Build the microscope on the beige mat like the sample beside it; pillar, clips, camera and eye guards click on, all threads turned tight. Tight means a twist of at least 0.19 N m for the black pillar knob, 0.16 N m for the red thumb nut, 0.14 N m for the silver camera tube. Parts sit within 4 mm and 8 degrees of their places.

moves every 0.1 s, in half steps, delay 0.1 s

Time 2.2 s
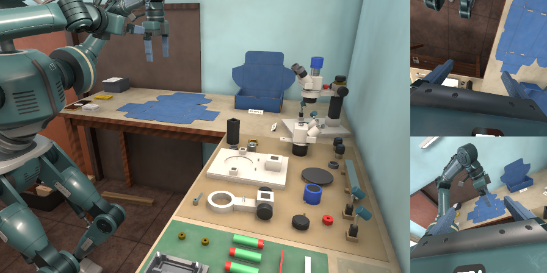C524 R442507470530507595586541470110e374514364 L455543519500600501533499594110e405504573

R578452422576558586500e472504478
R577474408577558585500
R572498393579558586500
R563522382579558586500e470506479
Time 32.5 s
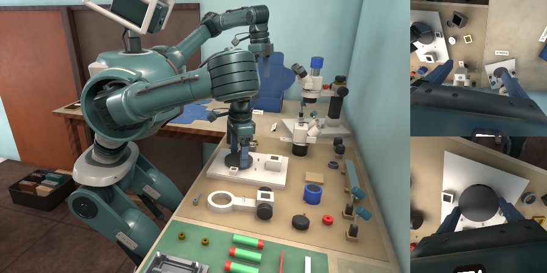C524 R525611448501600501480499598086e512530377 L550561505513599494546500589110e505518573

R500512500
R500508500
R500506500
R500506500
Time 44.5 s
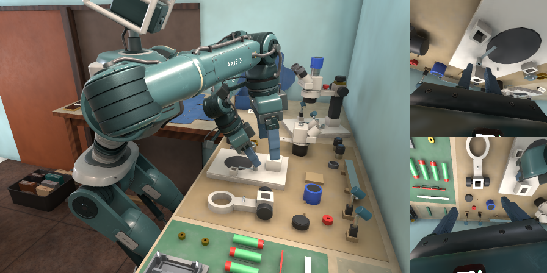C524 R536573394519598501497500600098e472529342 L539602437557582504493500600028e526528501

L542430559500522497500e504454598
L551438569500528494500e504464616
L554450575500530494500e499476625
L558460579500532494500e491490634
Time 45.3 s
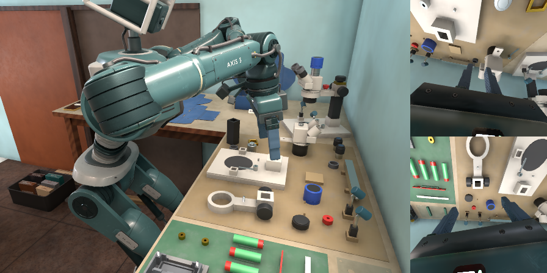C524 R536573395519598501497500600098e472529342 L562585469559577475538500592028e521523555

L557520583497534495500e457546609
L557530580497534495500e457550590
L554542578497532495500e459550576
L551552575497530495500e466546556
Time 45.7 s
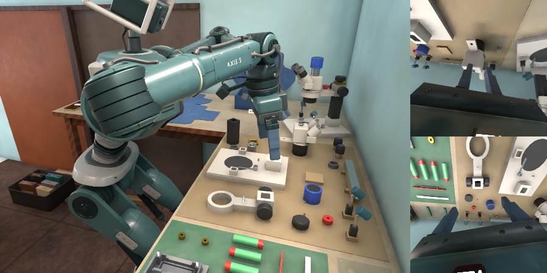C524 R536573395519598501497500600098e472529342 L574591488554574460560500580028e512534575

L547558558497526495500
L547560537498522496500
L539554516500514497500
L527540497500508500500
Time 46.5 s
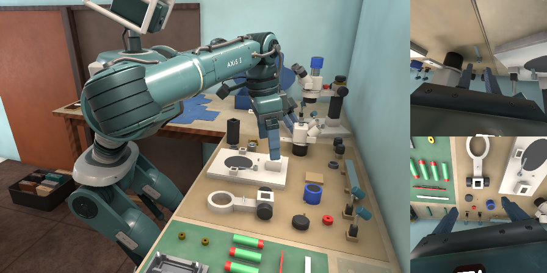C524 R536573394519598501497500600098e472529342 L585608495547572450573500568028e513543577

hold
hold
hold
hold
L509512492500500497500
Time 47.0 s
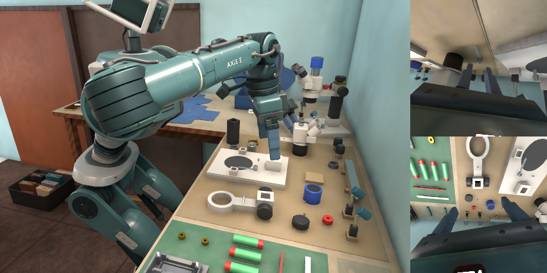C524 R536573395519598501497500600098e472529342 L586608494547572450573500568028e514544576

L519526485
L519530482
L516524482e520502475
L513518485e517502478
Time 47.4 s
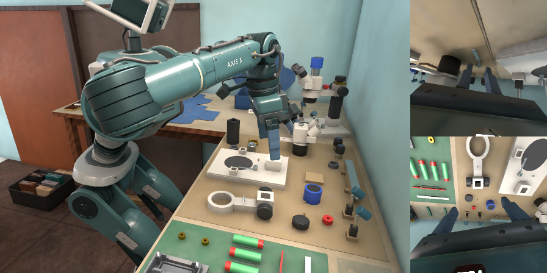C524 R536573395519598501497500600098e472529342 L589613491548572450573499568028e517546573

L512516489
L505510494
L501504499
hold
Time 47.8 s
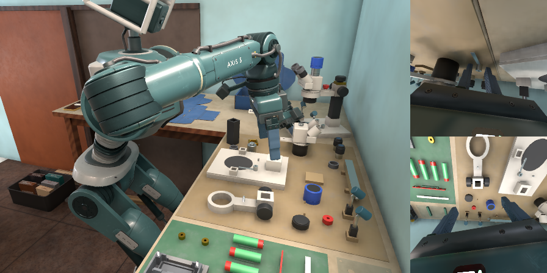C524 R536573395519598501497500600098e472529342 L591616489548572450573499568028e520547569

L500500500500500500472
hold
hold
hold
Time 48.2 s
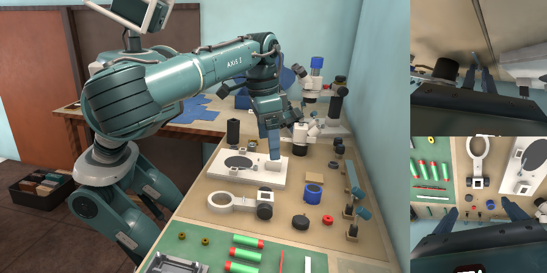C524 R536573395519598501497500600098e472529342 L591616489548572450573499568013e520547569

hold
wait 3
L488482513
L476464527
L469454531
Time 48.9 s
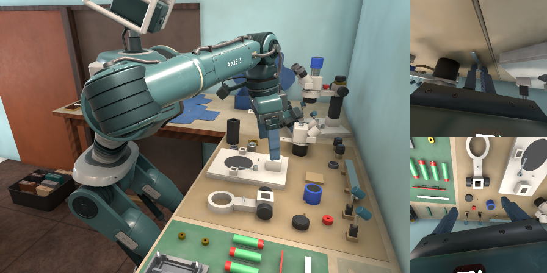C524 R536573394519598501497500600098e472529342 L590615490548572450573499568012e519546570

L466450526500498500500
L456442501
L445436475500498500500e479464511
L438440450500496500500
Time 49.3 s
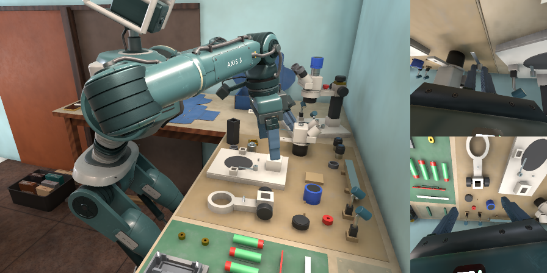C524 R536573395519598501497500600098e472529342 L582603495549572450572499569012e511542578

L435448431501494501500
L433464422501494501500
L432480417499494501500
L430494416499494501500
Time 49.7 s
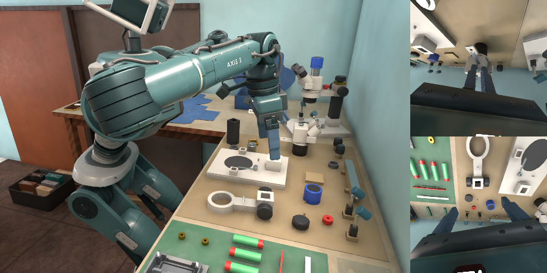C524 R536573394519598501497500600098e472529342 L567592479551572453569498572012e515534572

L429504415499494501500e546488431
L430516416e548496417
L433528422500496500500e547506411
L441540431499494501500e543520410
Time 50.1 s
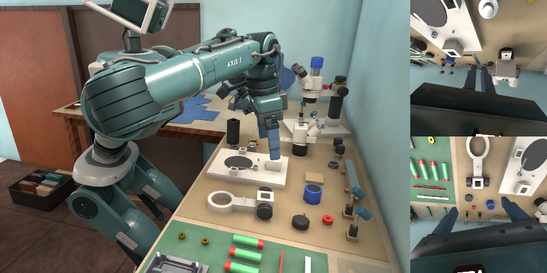C524 R536573394519598501497500600098e472529342 L552593460553571454566499575012e525533555

L451546443
L470544465
L485538484500498500500
L496528496
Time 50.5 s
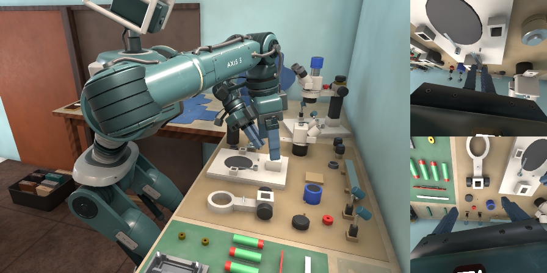C524 R536573394519598501497500600098e472529342 L543602449554571455564500577012e531540542

L499516499
L500510500
L500508500
hold
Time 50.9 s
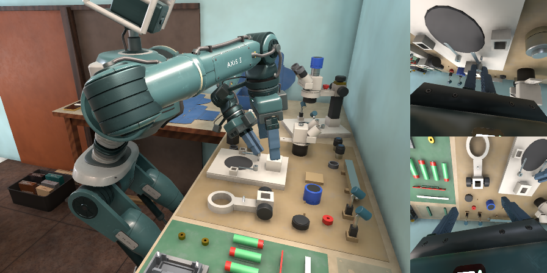C524 R536573395519598501497500600098e472529342 L543606449554571456564500577012e531542542

hold
hold
L501506501
L503512503501498499500
L503516503
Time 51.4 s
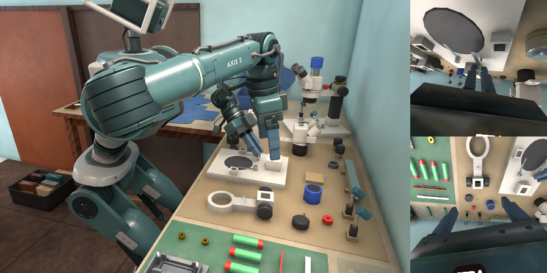C524 R536573394519598501497500600098e472529342 L543607449554571456563500577012e532543541

L501514501e501504493
hold
hold
hold
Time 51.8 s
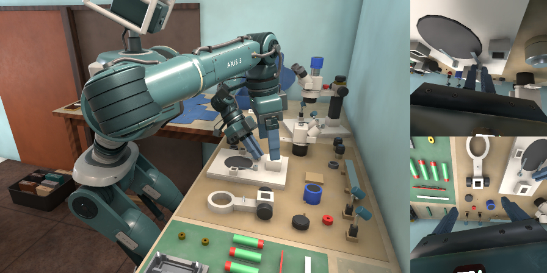C524 R536573394519598501497500600098e472529342 L543609449555571456563499578012e532544541

L500502500
L500506500
L500510500
L503512500501500501500
L503514500
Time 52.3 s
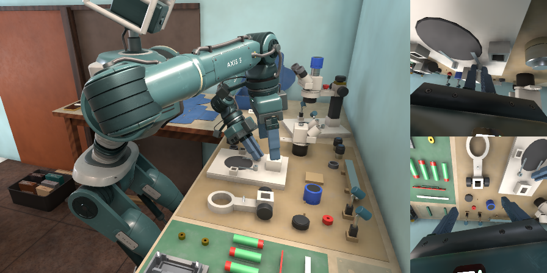C524 R536573395519598501497500600098e472529342 L543610449555571456563499578012e532544541

L504518498503500503500
L504520498
L504522498
L504524498
L504524498503500505500
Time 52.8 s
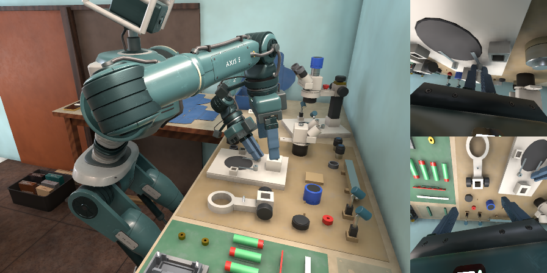C524 R535573395519598501497500600098e472529342 L543610449555571456563499578012e532545540

hold
hold
L503514500501500501500
L501506501500500500500
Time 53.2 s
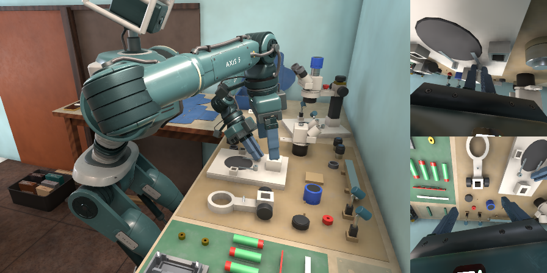C524 R535573395519598501497500600098e472529342 L543610449555571456563499577012e532544540

L500500503
L499496501499500499500
hold
hold
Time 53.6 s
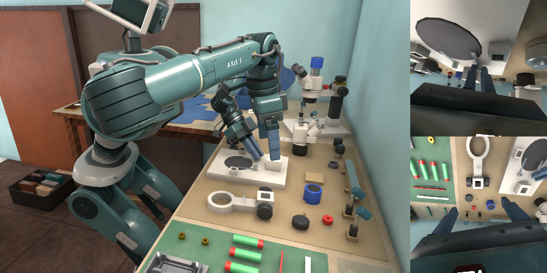C524 R536573394519598501497500600098e472529342 L543610449555571456563499577012e532545541

hold
L500486500
L500476500501498501500e497474500
L500482500
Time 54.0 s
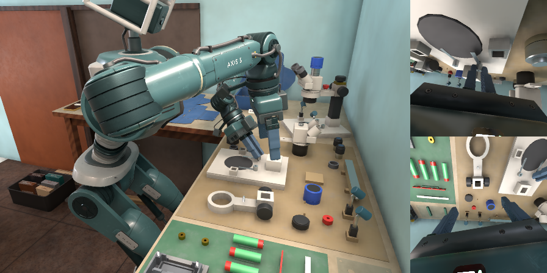C524 R536573395519598501497500600098e472529342 L543607449555571456563499578012e532542541

L500494500
hold
hold
hold
L500506500500502500500
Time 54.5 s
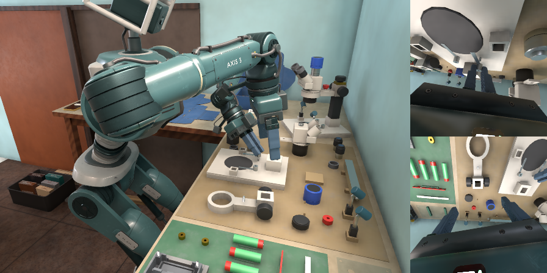C524 R536573395519598501497500600098e472529342 L543606449555571456563499578012e531541541

L500514500
L500516500
L499512499
L500508500
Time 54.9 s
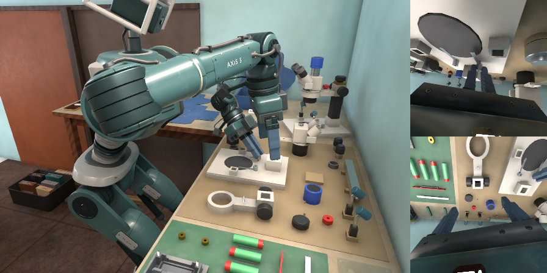C524 R536573395519598501497500600098e472529342 L543609449555571456563499577012e532543541

hold
L500500500
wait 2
L500502500
L500506500
L501510499501500501500
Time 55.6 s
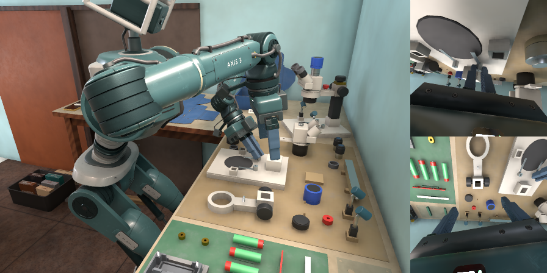C524 R536573395519598501497500600098e472529342 L543610449555571456563499577012e532544541

L501512499
L501516499503500503500
L504520498
L504524498
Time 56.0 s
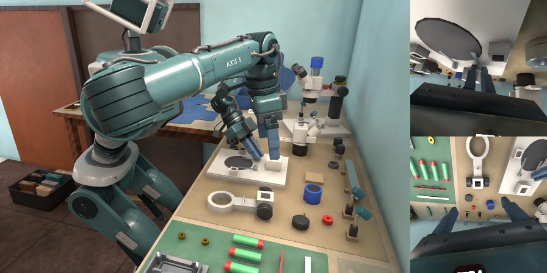C524 R535573395519598501497500600098e472529342 L543610449555571456563498577012e532545540

L505526497503500505500
L505528497
hold
hold
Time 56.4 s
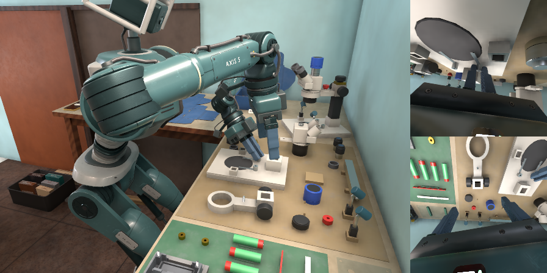C524 R535573395519598501497500600098e472529342 L543611449554572457564499577012e532545541

L503516500501498501500
L500506500500498500500e501498499
L499500501500500500500e500494503
L499498501e500496503
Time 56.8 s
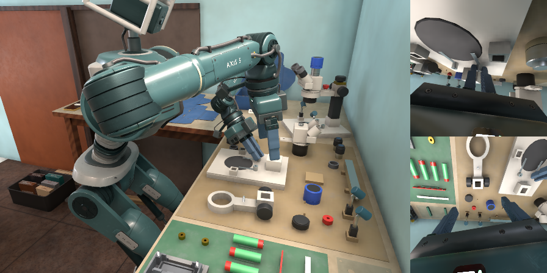C524 R536573394519598501497500600098e472529342 L543611449555571457563499578012e532545540

L499496501499500499500e499498499
hold
hold
hold
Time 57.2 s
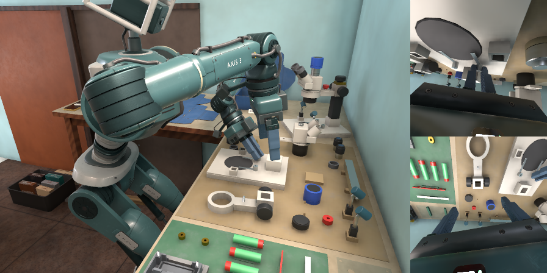C524 R536573394519598501497500600098e472529342 L543610449556571456563499577012e532544541

hold
L499486501
L499476501
L499480501
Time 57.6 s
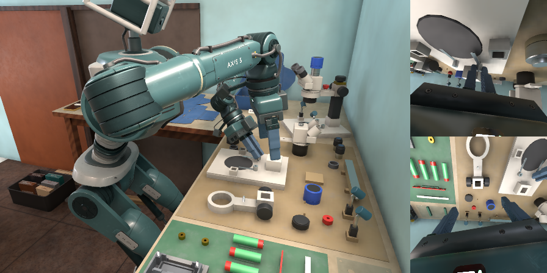C524 R536573395519598501497500600098e472529342 L543608449555571456563499577012e532542541

hold
hold
hold
L500504500499500501500
L501506499
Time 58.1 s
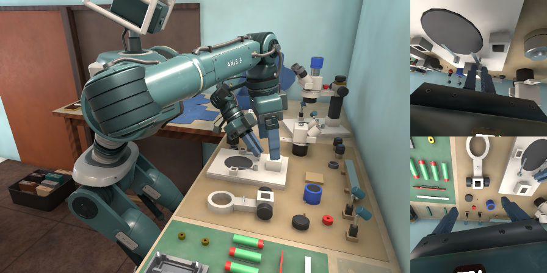C524 R536573395519598501497500600098e472529342 L543607449555571456563499577012e531542541

L500508500
L500508500
L500506500
hold
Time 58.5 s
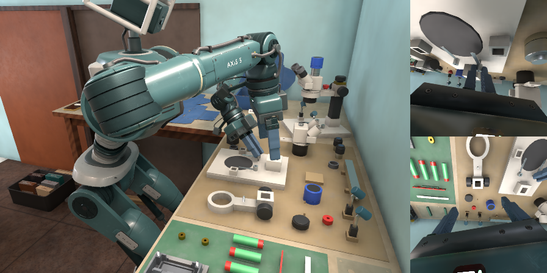C524 R536573395519598501497500600098e472529342 L543608449555571456563500578012e532543541

hold
hold
L500496500
L500492500
L500490500
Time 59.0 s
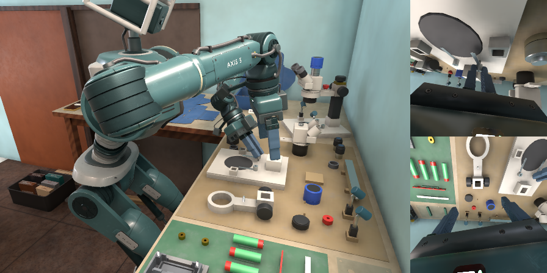C524 R536573395519598501497500600098e472529342 L543608449555571456563500577012e531543542

L500492500
L500496500
hold
hold
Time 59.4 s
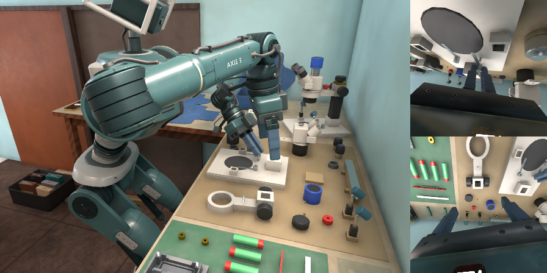C524 R536573395519598501497500600098e472529342 L543606449555571456563500577012e531542542

L500506500
L500512500503500500500
L500514500
L500512500
L500508500
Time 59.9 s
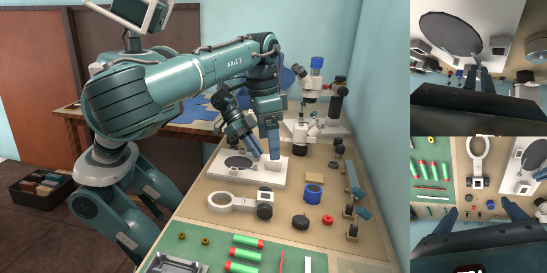C524 R536573394519598501497500600098e472529342 L543609449555571456563499577012e532544541

hold
hold
hold
L499504501
L500506500
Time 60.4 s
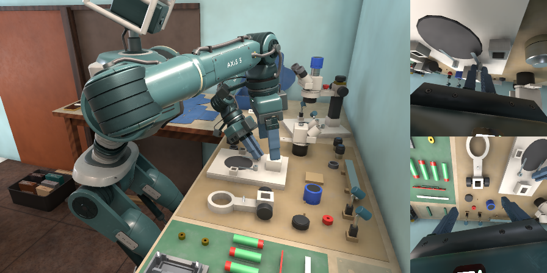C524 R536573394519598501497500600098e472529342 L543610449555571456563498577012e532544541

L500512500501498501500
L501514499503498503500e502500489
L503518497502500504500e503500494
L503522497
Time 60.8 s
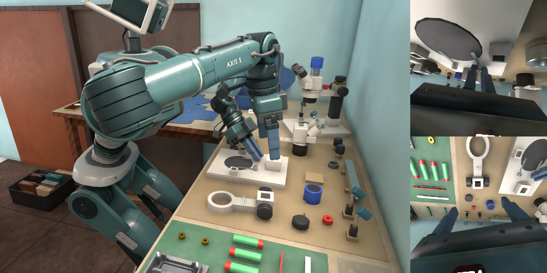C524 R536573395519598501497500600098e472529342 L543611449555571457563498578012e532544540

L504526498503500505500
L505528497
L505530497
L505532497
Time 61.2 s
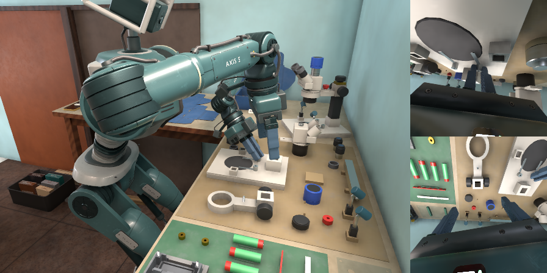C524 R535573395519598501497500600098e472529342 L543611449555572457563499578012e532544540

hold
hold
hold
L503520497503500503500
L500512500501500501500
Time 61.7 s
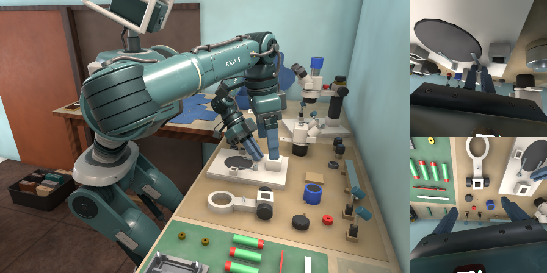C524 R535573395519598501497500600098e472529342 L543611449555572457563499578012e532545540

L499504501500500500500
L499498501
L499496501499500499500
L497494503
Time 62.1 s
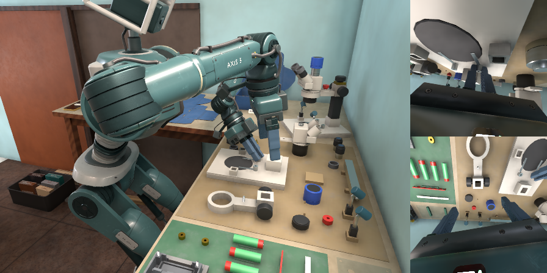C524 R536573394519598501497500600098e472529342 L543611449555572457563499578012e532545540

hold
hold
hold
L497494503500500497510
hold
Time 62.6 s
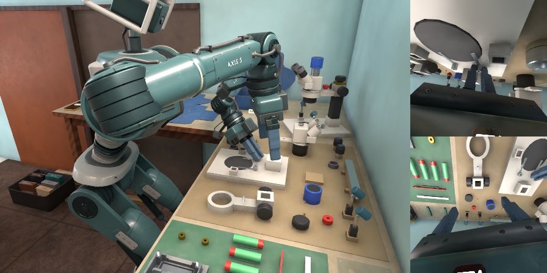C524 R536573394519598501497500600098e472529342 L543611449555571456563499578012e532545540

L497494503500500500500
L500498500
R515508498500504497496 L500484500
R545518495500506494500 L499458504501500501500e492462509
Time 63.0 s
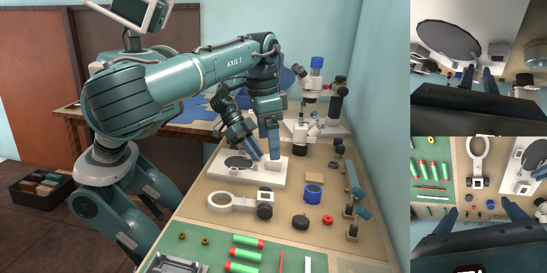C524 R536573394519598501497500600098e472529342 L543610450555571457563499578022e532545541

R575530492500510492496 L500438524506502505500e481440531
R594538488501516487500 L497432554511502512500e465432560
R604540486499520483496 L493434577514502518500e452434581
R607542485498522482500 L491440591517504520500
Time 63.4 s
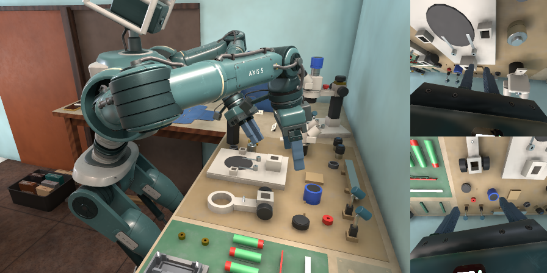C524 R556581392528596498508499600086e482530346 L542595460549578461564499577022e525530552

R608542487498522482496 L491446597520504520500
R608542487496522480500e556504536 L491448600523504523500
R598542486498520482496 L491448600523506526500
R584546487498518485500 L491448600523506526500
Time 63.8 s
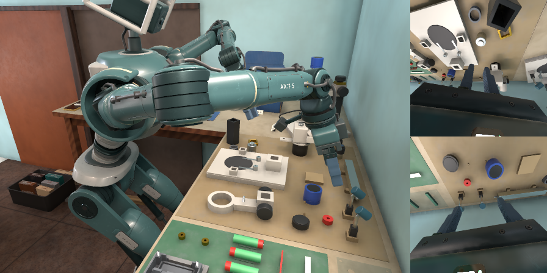C524 R578590390539592492524499597078e494531354 L540583481533590472567499574022e511524570

R562548491497512489496 L489448600523504526500
R534540495498506493500 L489446600524504524500e457496539
R514530496498504496496 L489444603524504524500e459494533
R504520498500502497500 L492444602523504523500e465498527
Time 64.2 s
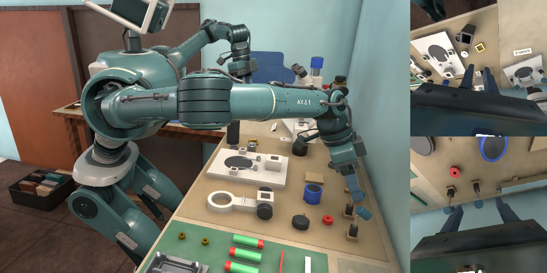C524 R587598388542590488530499596071e500535357 L537573500517597484569499572022e504524578

R501514501501500499496 L494450597520504520500e470500522
R500510500500500500500 L495454587518502516500
R500504500500500500496 L495464568515502510500
L497476546509502508500
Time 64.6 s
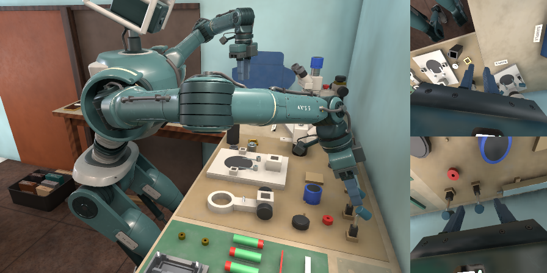C524 R587601388543589488530498595062e500536357 L535561521503600497572500570022e495525585

R500500500500500500496 L499486528506500505500
L500490518
R500500500500500500496 L501494511504500501500
L500496508
